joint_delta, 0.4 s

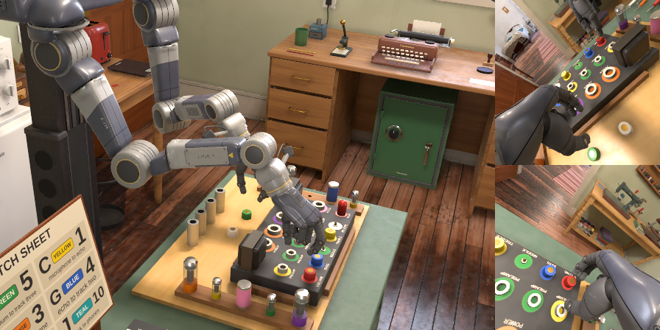R joints -3 38 -2 64 -5 -68 12, 628 -171 973, -1 1 -100, 99 -10 -1, 42, tips 15 19 125, 24 76 126, 6 75 126, -10 40 65, -21 40 57. L joints -21 14 -12 97 -12 -78 24, 444 8 963, 0 1 -100, -99 16 0, 39, tips 14 -20 125, 24 -74 126, 6 -73 125, -10 -40 66, -22 -39 59. Torso joints 710. Base. Camera 894 -1287 1754, -30 83 -46, 93 37 6

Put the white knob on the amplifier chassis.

R531425527629420430592502t500499500i500501500m500501500r500500501l500500502 L455466462435481589551501t500500500i500500500m500500500r500500499l500500499
